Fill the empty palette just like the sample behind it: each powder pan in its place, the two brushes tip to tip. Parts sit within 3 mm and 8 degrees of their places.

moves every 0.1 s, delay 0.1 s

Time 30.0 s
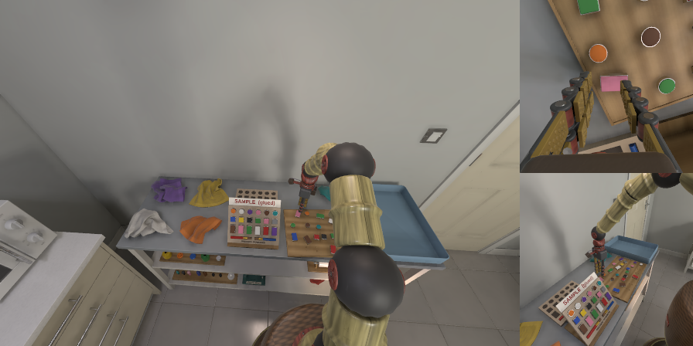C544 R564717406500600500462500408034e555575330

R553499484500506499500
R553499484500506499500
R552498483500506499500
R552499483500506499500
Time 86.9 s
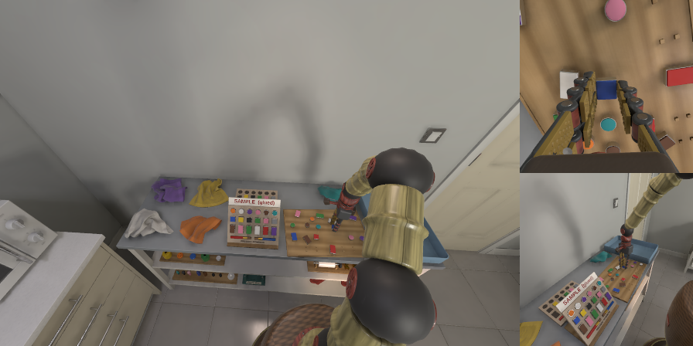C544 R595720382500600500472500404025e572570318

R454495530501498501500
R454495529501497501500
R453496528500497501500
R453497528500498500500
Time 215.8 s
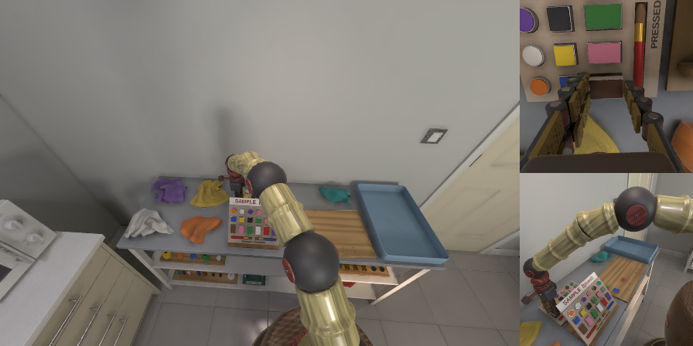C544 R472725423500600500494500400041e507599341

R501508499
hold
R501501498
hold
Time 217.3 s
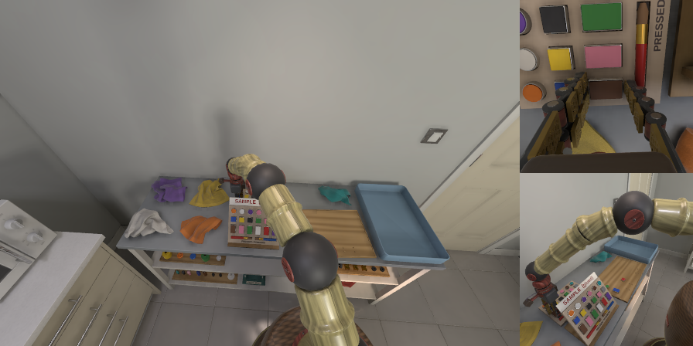C544 R472725423500600500494500400045e508599340

hold
R501499499
hold
hold
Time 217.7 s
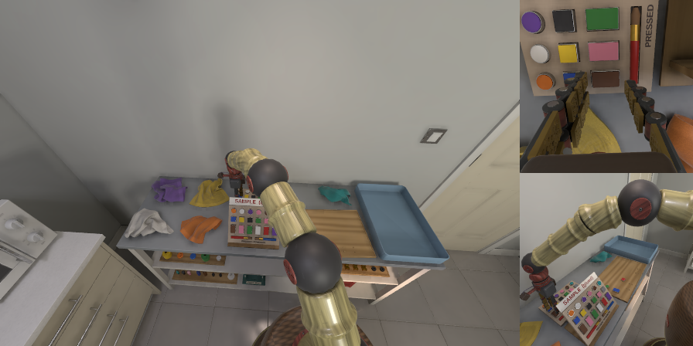C544 R472718423500600500494500400045e508595339

hold
R502496498
hold
Re500510501
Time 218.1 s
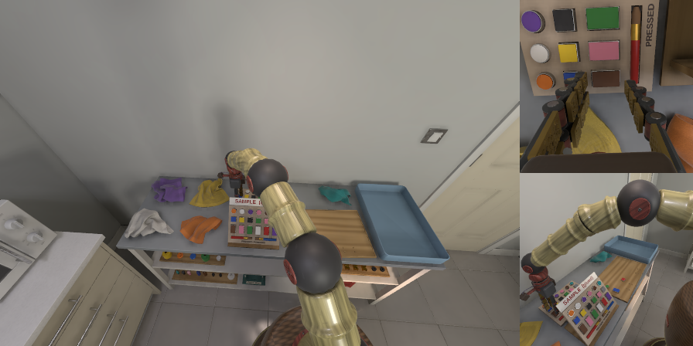C544 R472717423500600500494500400045e508594339

hold
R501498499
hold
R503491500500500500540
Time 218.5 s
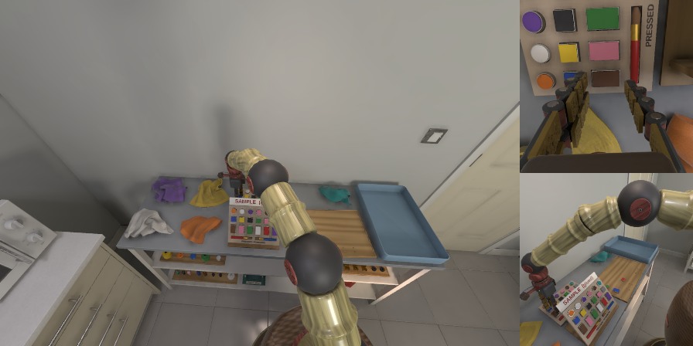C544 R472717423500600500494500400045e508595339

R506479503500500500540
R509465507500500500540
R511455509500501500540
R512451511500501500540
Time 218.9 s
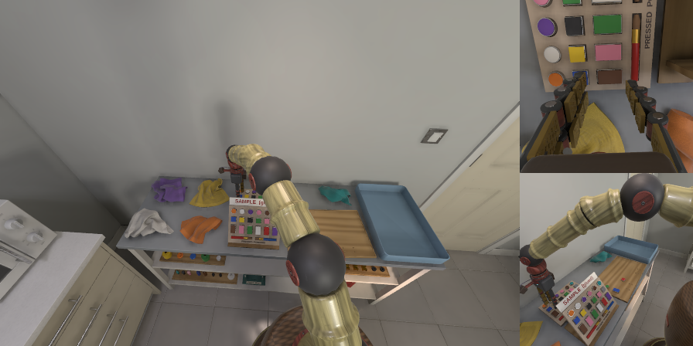C544 R475705426500600500493500400055e511589337

R512453511500500500540
R510460510500499500540
R508469507500500500540
R506482503500500500540
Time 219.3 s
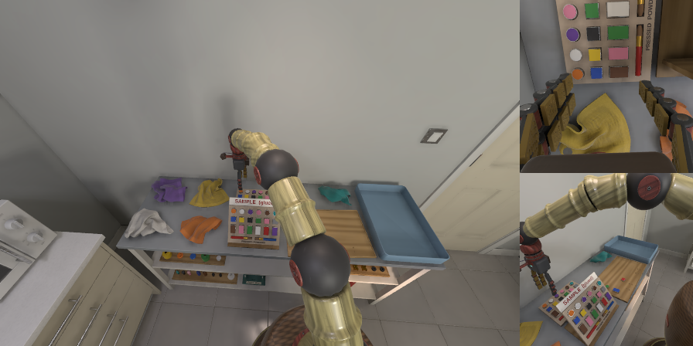C544 R478690430500600500494500400085e513585336

R503491500500500500536
hold
hold
hold
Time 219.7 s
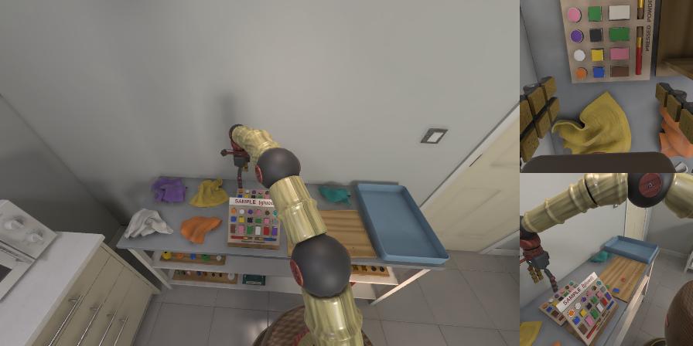C544 R479687431500600500493500400120e514583336

hold
hold
R502499500
hold
hold
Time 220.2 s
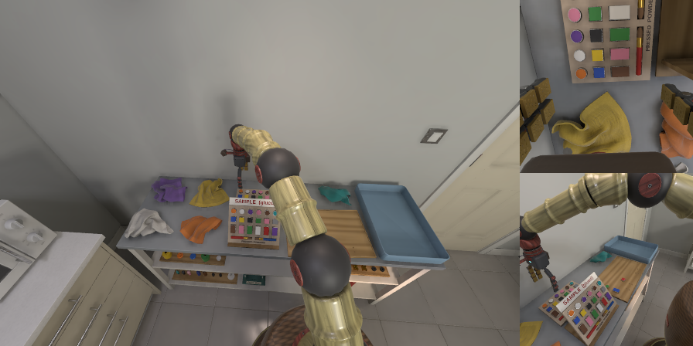C544 R479687431500600500493500400125e514583336

hold
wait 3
R501499499
hold
hold
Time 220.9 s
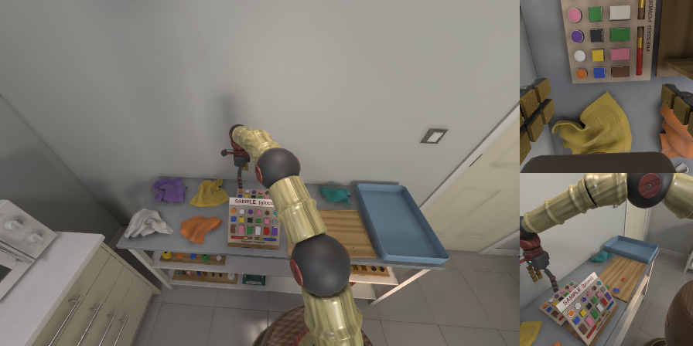C544 R479687431500600500493500400125e514584336

hold
hold
hold
hold
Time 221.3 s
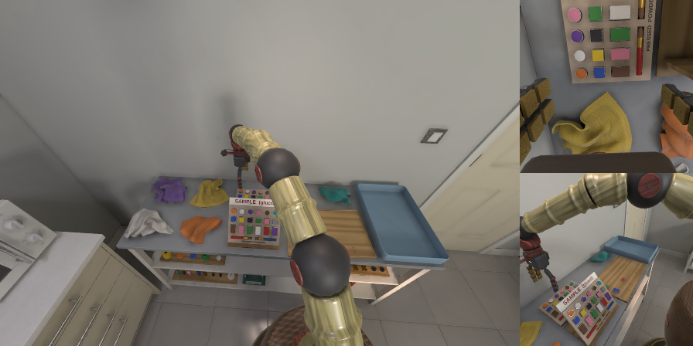C544 R479687431500600500493500400125e514584336

hold
hold
hold
hold
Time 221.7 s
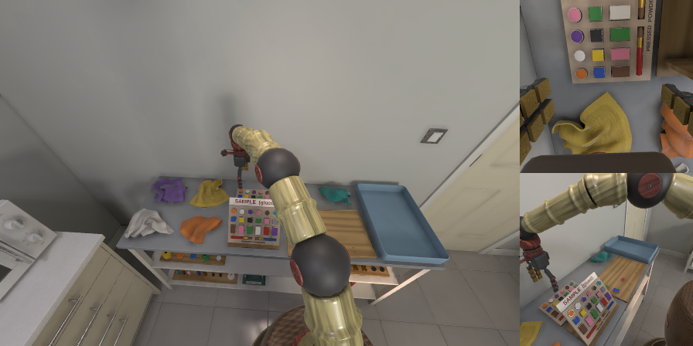C544 R479687431500600500493500400125e514584336

done
